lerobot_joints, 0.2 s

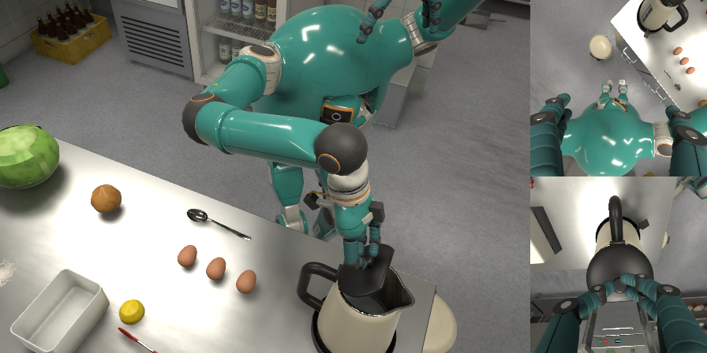R joints 117 67 -67 72 -76 92 81, 618 -233 1114, 22 22 -95, -70 72 1, 9, tips 0 -13 145, 12 11 145, -12 16 147. L joints 166 37 -78 68 -38 115 -9, 303 -33 1331, 0 0 -100, 0 -100 0, 126, tips 0 75 145, 12 -74 147, -12 -74 147. Torso joints 424. Camera 930 -532 1745, -63 24 -74, 34 94 1
{"right_j1.pos": 116.9, "right_j2.pos": 66.8, "right_j3.pos": -66.6, "right_j4.pos": 71.9, "right_j5.pos": -76.3, "right_j6.pos": 92.2, "right_j7.pos": 80.9, "right_grip.pos": 7, "right_thumb_x.pos": 0.0, "right_thumb_y.pos": -13.2, "right_thumb_z.pos": 144.8, "right_index_x.pos": 11.5, "right_index_y.pos": 10.6, "right_index_z.pos": 145.4, "right_middle_x.pos": -11.5, "right_middle_y.pos": 15.6, "right_middle_z.pos": 146.6, "left_j1.pos": 165.5, "left_j2.pos": 37.3, "left_j3.pos": -78.2, "left_j4.pos": 67.7, "left_j5.pos": -37.9, "left_j6.pos": 115.1, "left_j7.pos": -9.1, "left_grip.pos": 100, "left_thumb_x.pos": 0.0, "left_thumb_y.pos": 75.1, "left_thumb_z.pos": 145.4, "left_index_x.pos": 11.5, "left_index_y.pos": -74.1, "left_index_z.pos": 146.5, "left_middle_x.pos": -11.5, "left_middle_y.pos": -74.1, "left_middle_z.pos": 146.5, "t1.pos": 424.5}

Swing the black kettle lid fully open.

{"right_j1.pos": 114.1, "right_j2.pos": 74.0, "right_j3.pos": -63.7, "right_j4.pos": 79.4, "right_j5.pos": -74.0, "right_j6.pos": 88.2, "right_j7.pos": 81.5, "right_grip.pos": 0, "right_thumb_x.pos": 0.0, "right_thumb_y.pos": -9.2, "right_thumb_z.pos": 143.8, "right_index_x.pos": 11.5, "right_index_y.pos": 9.2, "right_index_z.pos": 145.0, "right_middle_x.pos": -11.5, "right_middle_y.pos": 7.8, "right_middle_z.pos": 143.7, "left_j1.pos": 165.5, "left_j2.pos": 37.1, "left_j3.pos": -78.2, "left_j4.pos": 67.6, "left_j5.pos": -37.9, "left_j6.pos": 115.1, "left_j7.pos": -9.2, "left_grip.pos": 100, "left_thumb_x.pos": 0.0, "left_thumb_y.pos": 75.1, "left_thumb_z.pos": 145.4, "left_index_x.pos": 11.5, "left_index_y.pos": -74.1, "left_index_z.pos": 146.5, "left_middle_x.pos": -11.5, "left_middle_y.pos": -74.1, "left_middle_z.pos": 146.5, "t1.pos": 424.4}
